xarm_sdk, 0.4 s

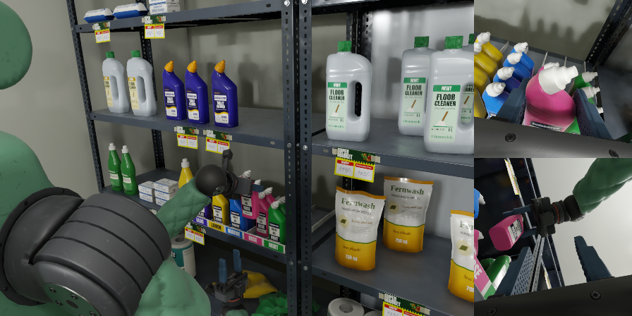R 705 -91 -2, 0 0 100, -97 26 0, 55. L 820 -125 196, 90 -18 -40, -20 -98 0, 55. Base. Camera -236 -583 642, 86 41 -29, 41 -91 -6
right.set_servo_cartesian([705.3, -90.7, -1.7, -0.1, 0.0, 75.1])
right.set_gripper_position(427)
left.set_servo_cartesian([820.4, -125.4, 195.7, -179.3, -66.2, -12.3])
left.set_gripper_position(422)
base.move(0.0, 0.0, 0.0)

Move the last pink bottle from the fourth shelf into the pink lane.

right.set_servo_cartesian([705.3, -90.8, -1.6, -0.1, 0.0, 75.1])
left.set_servo_cartesian([854.5, -130.5, 121.3, -180.0, -66.0, -11.5])
left.set_gripper_position(348)
